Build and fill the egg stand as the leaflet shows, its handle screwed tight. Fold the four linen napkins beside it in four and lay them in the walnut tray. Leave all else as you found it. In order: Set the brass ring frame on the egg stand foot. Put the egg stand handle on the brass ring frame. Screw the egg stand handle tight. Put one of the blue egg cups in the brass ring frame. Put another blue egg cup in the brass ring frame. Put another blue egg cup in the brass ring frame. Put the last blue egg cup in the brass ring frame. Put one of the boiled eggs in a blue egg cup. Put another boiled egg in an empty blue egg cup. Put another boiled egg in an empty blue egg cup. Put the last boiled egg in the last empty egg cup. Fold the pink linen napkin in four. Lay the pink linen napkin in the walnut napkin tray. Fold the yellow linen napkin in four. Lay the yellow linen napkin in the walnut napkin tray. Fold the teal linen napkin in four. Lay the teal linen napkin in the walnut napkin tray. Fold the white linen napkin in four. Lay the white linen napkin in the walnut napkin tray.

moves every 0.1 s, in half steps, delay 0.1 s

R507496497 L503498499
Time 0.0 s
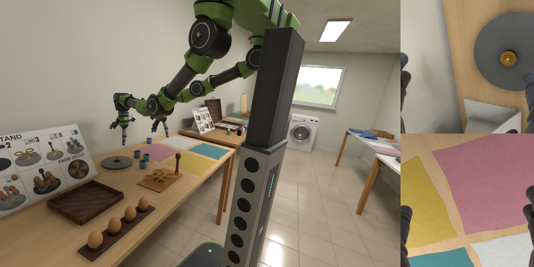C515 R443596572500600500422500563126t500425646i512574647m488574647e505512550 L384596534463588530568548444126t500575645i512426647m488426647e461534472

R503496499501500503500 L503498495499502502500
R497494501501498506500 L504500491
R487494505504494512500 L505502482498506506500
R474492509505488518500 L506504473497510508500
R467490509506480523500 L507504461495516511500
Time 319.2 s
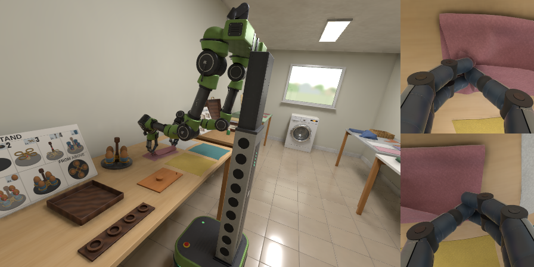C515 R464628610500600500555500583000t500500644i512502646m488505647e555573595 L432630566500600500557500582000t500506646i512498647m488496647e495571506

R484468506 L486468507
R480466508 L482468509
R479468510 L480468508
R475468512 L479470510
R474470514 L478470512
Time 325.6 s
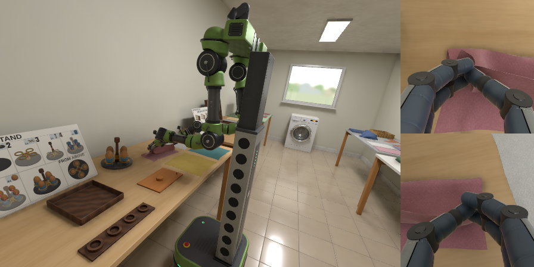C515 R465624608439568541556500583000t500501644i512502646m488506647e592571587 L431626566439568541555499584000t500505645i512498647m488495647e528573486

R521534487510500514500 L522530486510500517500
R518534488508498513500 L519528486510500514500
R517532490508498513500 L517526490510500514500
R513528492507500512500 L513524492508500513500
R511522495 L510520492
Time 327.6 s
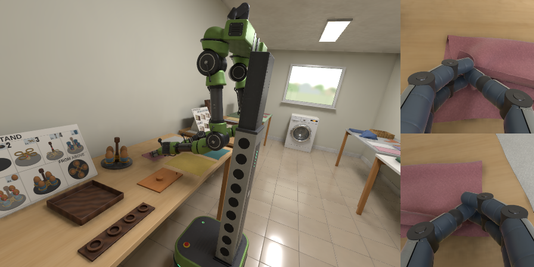C515 R470634605431556546555500583000t500501644i512502646m488506647e597569589 L436634562429552548555499583000t500505645i512498647m488495647e535572483

R514504490504500505500 L508500496507500512500
R517504490503500507500 L509502494508500513500
R516504491503500507500 L510502492508500513500
R514504493504500505500 L507502493507500512500
R512504493t500520487i500483491 L506502494506498509500m500521489
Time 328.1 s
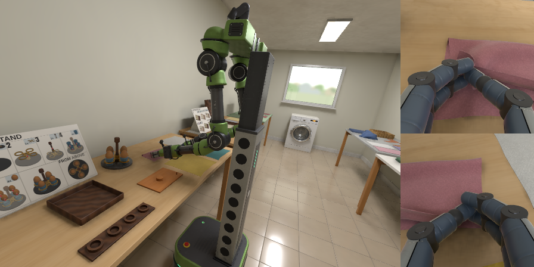C515 R472635603428552547555501583000t500501644i512502646m488506647e599568591 L437635561426544550555499583000t500505645i512498647m488495647e536571482

R508502496503500502500t500510493i500492495m500488493 L503500495t500486492i500510494m500513493
Rt500491499i500508499m500504497 Lt500504498i500493499m500496498
R504498498t500482501i500516500m500515499 L505500496t500515500i500480500m500484499
R507496497t500476502m500518500 L507498497t500518501m500483499
R508496496t500479503i500515502m500516501 L508498496t500516502i500483501
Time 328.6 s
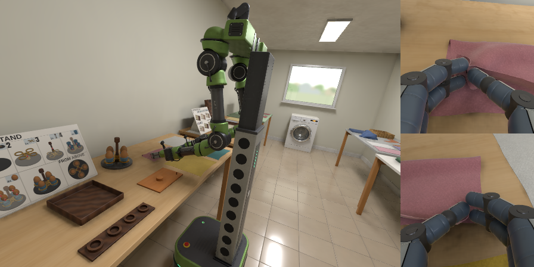C515 R474635602428550548555500583004t500490644i512510645m488512645e600568592 L438635560424541550555498584007t500512644i512488646m488488646e537571482

R508498496t500490501m500507501 L507498497t500508501i500493500
R508498496t500498501 L507498497t500502500m500498500
R508498496t500501500m500499500 L507498497
R508498496 L508498496
R507498497m500499500 L508498496
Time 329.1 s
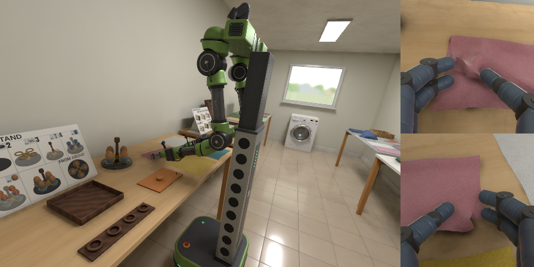C515 R475635601428550548555500583028t500476646i512521647m488523647e602567592 L439634560424541550555498584028t500523645i512478646m488478646e538571481

hold
hold
hold
hold
R501496498498500499500i500501500 L500496500498500499500
R499494497496500495500t500499500i500502500m500501500 L500494500496500495500
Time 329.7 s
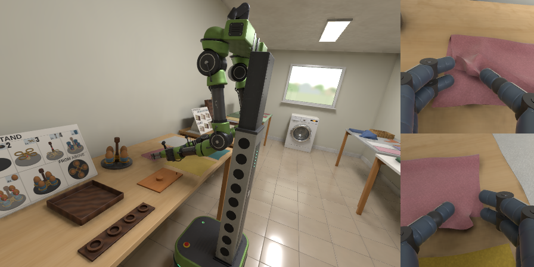C515 R476635601428550548555500583028t500477645i512522647m488522647e602567593 L440634559424541550555498584028t500523645i512478646m488478646e539570481

R497488498492498490500 L501488503492502487500
R496484499490500486500t500497500i500503500m500503500 L499482504489502481500t500501500m500499500
R495480504487500479500 L496476507483500474500
R493478503485502476500t500497500i500503500m500503500 L491474506481500471500
R492478504483502474500 L489476505480500469500
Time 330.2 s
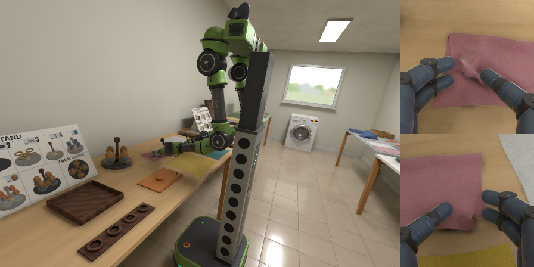C515 R475632601432559544555500584033t500474645i512525647m488525647e602567591 L440632560430553547555498583029t500524645i512478646m488477646e539570480

R492480502482502473500t500498500i500502500m500502500 L489482505479500467500
R493484503482502473500 L489486505479498467500
R492486502482504473500i500501500m500502500 L489488505477498466500
R492486502482504473500t500499500i500501500m500501500 L489490505477498466500
R491486499482504473500t500499500i500502500m500502500 L487490505479498467500
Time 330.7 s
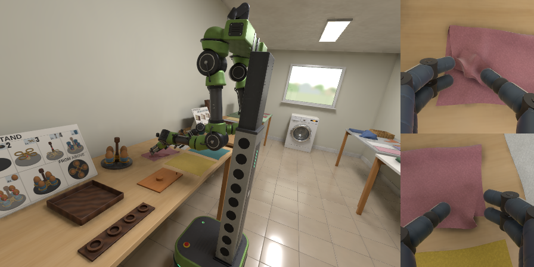C515 R473629601446576536556501583038t500472646i512527647m488527647e598569588 L438629561445575537554499584030t500524645i512478646m488477646e533572483

R491488499482504473500t500499500i500501500m500501500 L487490505479498467500
R489488498482504473500t500498500i500502500m500501500 L486490507479498467500
R489488498481504475500t500499500i500501500m500501500 L486490507477498466500
R488488497481504475500t500498500i500502500m500502500 L484490509479498467500
R488490497481504475500t500499500i500501500 L484492509479498467500
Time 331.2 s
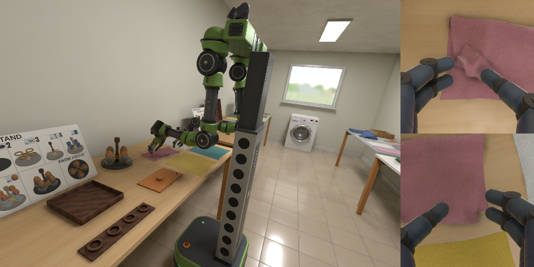C515 R472627601463589526559501581041t500470646i512529647m488529647e589571588 L435627562465591523553499585030t500524645i512478646m488477646e521574490

R486490495482504473500t500498500i500501500 L484492509479498467500
R486490495482504473500t500499500i500501500 L482492509479498467500
R486490495481504475500t500499500m500501500 L482492509479498467500
R488492497484504477500i500501500 L482492509481500468500
R491492496485502480500 L486494507483500472500
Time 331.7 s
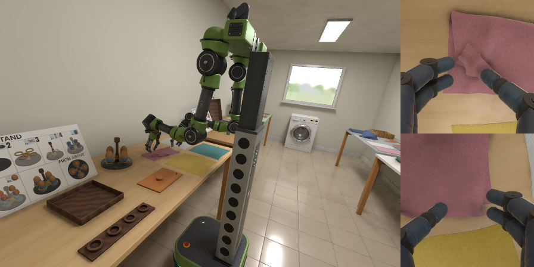C515 R469625600481597513562501579044t500469646i512530647m488530647e576573589 L431626564487599508551500586030t500524645i512478646m488477646e505573499

R493494496488502485500 L489494505487500479500
R495494497492500490500 L493496503492498487500
hold
hold
hold
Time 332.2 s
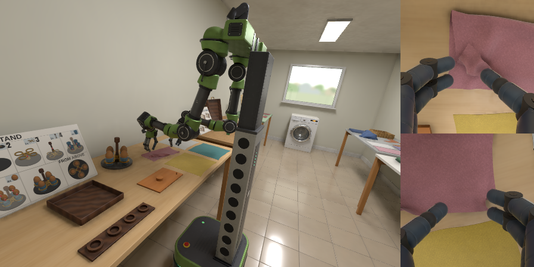C515 R468625599490599507562501578045t500468646i512530647m488531647e569574590 L429626565500600500551500586030t500524645i512478646m488477646e495571505

hold
hold
L501502503t500501500i500499500
L498506503500498500500t500503500i500497500m500498500
L497514505500496500500
L494518508500494500500t500503500i500496500m500496500
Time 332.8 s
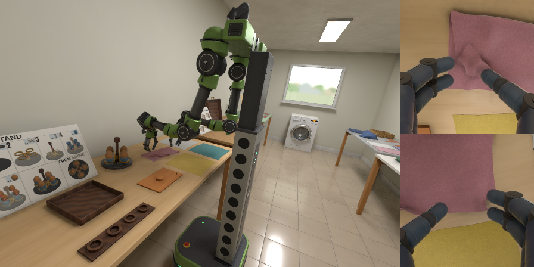C515 R468624599490599507562501578045t500468646i512530647m488531647e569574591 L429626565500600500551500586031t500525645i512477647m488477646e495571506

L493522510500492500500t500502500
L492526512500492500500t500502500i500497500m500497500
L492528509500494500500
L496530507500496500500
L498528503
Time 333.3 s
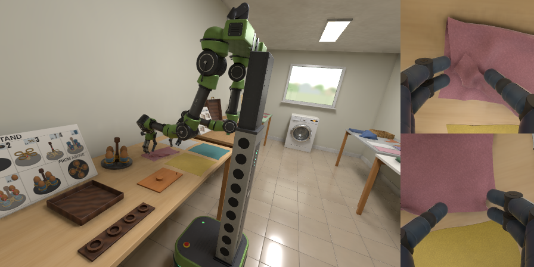C515 R468624599490599507562501578045t500468646i512530647m488531647e569574591 L428631567500600500546500589039t500528645i512473647m488472646e493570507

L502526501
L501520498
L501516498
hold
hold
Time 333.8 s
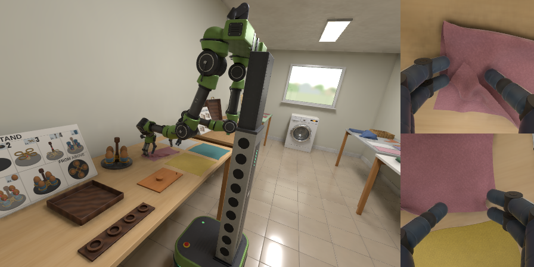C515 R468624599490599507562501578045t500468646i512530647m488531647e569574591 L427637568500600500546500589040t500529645i512472647m488472646e492570507

hold
hold
L504500498t500495500i500505500m500504500
L506500499
Lt500495500i500505500m500504500
Lt500495500i500505500m500504500
